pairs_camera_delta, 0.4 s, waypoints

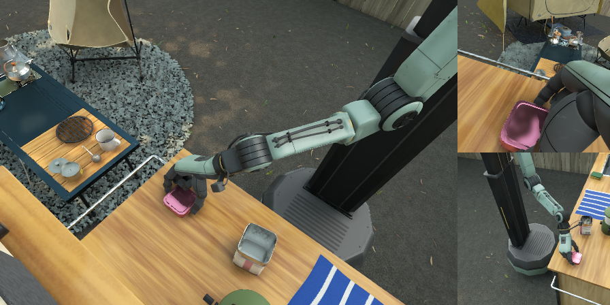R -129 123 763, -33 79 52, -79 -53 30, 51, tips 20 8 149, 20 104 150, 8 52 88, -13 49 78. Camera 1523, 8 -57 -82

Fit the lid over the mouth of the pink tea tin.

position x=+7 y=-12 z=-21 rotation rx=+0.0 ry=-0.3 rz=-0.4 grip=-16 thumb thumb_x=+1 thumb_y=+22 thumb_z=-1 index index_x=+1 index_y=-21 index_z=-1 middle middle_x=+0 middle_y=-1 middle_z=-5 ring ring_x=+0 ring_y=+0 ring_z=-5
